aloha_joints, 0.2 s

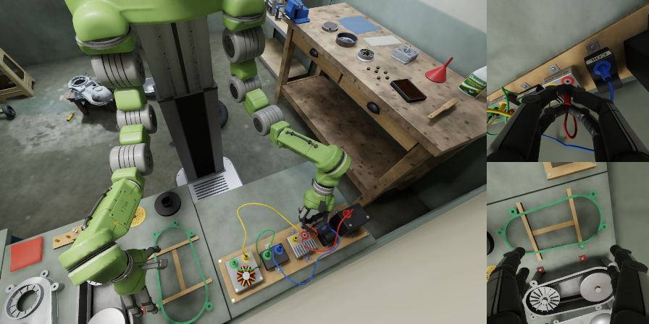R joints 13 23 57 39 119 154 117, 611 -301 160, 7 5 -100, 97 -23 6, 126, tips 18 -74 147, 18 74 147, -18 74 147, -18 -74 147. L joints 8 7 58 50 55 -117 -87, 647 210 107, 36 -23 -91, 53 85 -1, 0, tips 18 2 146, 18 -6 147, -18 -9 146, -18 7 146. Torso joints 680. Base. Camera 763 -110 830, -50 24 -83, 40 92 3
[0.146, 0.117, 1.012, 0.878, 0.965, -2.040, -1.512, 0.00, 0.018, 0.002, 0.146, 0.018, -0.006, 0.147, -0.018, -0.009, 0.146, -0.018, 0.007, 0.146, 0.223, 0.399, 0.991, 0.685, 2.074, 2.689, 2.045, 1.00, 0.018, -0.074, 0.147, 0.018, 0.074, 0.147, -0.018, 0.074, 0.147, -0.018, -0.074, 0.147, 0.680, 0.000, 0.000, 0.000]

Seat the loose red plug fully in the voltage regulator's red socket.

[0.147, 0.109, 0.986, 0.887, 0.946, -2.004, -1.538, 0.00, 0.018, -0.032, 0.118, 0.018, 0.044, 0.100, -0.018, 0.039, 0.104, -0.018, -0.041, 0.103, 0.223, 0.399, 0.991, 0.685, 2.073, 2.690, 2.045, 1.00, 0.018, -0.074, 0.147, 0.018, 0.074, 0.147, -0.018, 0.074, 0.147, -0.018, -0.074, 0.147, 0.680, 0.000, 0.000, 0.000]
